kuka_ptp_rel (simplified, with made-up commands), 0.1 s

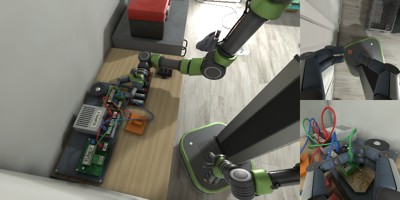R joints 39 5 77 81 -96 -6, 582 -343 910, 94 29 -14, 31 -95 6, 2, tips 0 -8 126, 12 11 131, -12 12 131. L joints -11 -29 109 43 -81 63, 281 98 742, 23 -11 -97, -43 -90 0, 21, tips 0 19 130, 12 -19 130, -12 -19 130. Torso joints 660. Base. Camera 550 135 1585, -13 -50 -86, -95 30 -3

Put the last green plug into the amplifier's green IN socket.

R: PTP_REL {A1 -0.07, A2 -0.08, A3 0.29, A4 0.03, A5 0.04, A6 0.21}
R: GRIP(0.0)
R: SET_thumb({thumb_x 0.0, thumb_y -1.0, thumb_z 1.0})
L: GRIP(21.6)
